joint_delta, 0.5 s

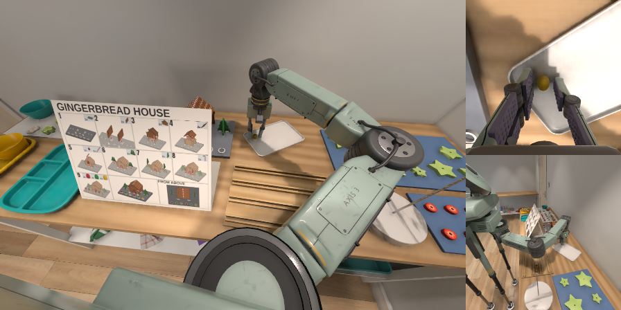R joints 45 98 -84 97 -82 95 -134, 748 34 881, 0 0 -100, 12 -99 0, 28. Torso joints 616. Base. Head 13 50. Camera 231 17 1341, 63 14 -77, 22 -98 0

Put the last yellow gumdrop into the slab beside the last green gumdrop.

R500499499501499499505486 B500500500
